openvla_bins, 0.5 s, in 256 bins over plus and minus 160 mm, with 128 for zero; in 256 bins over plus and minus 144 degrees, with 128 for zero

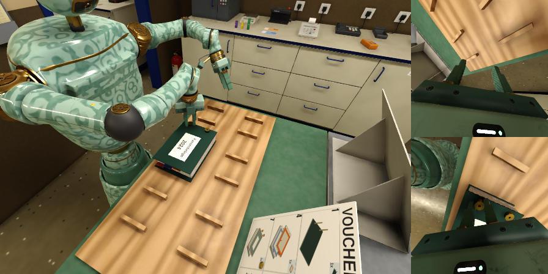R -65 -62 797, -2 70 72, 98 -14 16, 21. L 101 -232 866, 38 86 35, -18 -30 94, 59. Base. Camera 609, 2 -70 -72

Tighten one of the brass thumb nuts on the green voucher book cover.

128 129 129 127 164 165 33 128 128 128 128 128 128 138 128 128 128
